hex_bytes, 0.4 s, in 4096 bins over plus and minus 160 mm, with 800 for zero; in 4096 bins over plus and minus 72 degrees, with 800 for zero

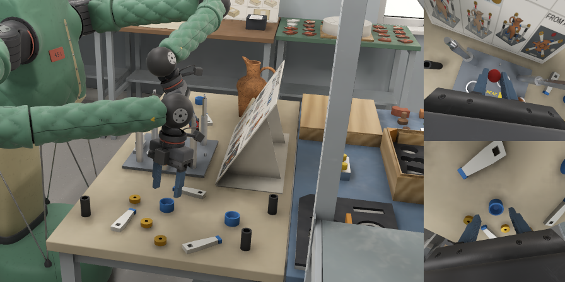R -92 691 1196, -9 99 -11, 80 1 -60, 62. L -35 634 1511, 47 88 -3, -6 0 -100, 27. Camera 752, 1 42 91, 100 -3 0

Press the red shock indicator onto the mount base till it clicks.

7D28308238008007FF7028888F4A897E8802846FFF
